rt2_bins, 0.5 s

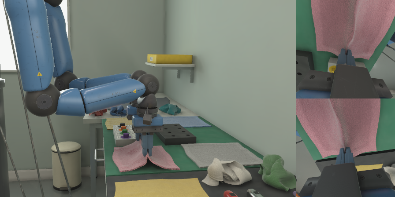R 419 -139 854, 0 1 -100, 100 0 0, 5. L 421 35 855, 0 0 -100, -100 0 0, 5. Base. Camera 246 -1070 1181, 18 97 -15, 98 -18 1

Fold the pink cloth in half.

0 138 128 158 127 124 128 255 137 128 157 129 122 128 255 128 128 128
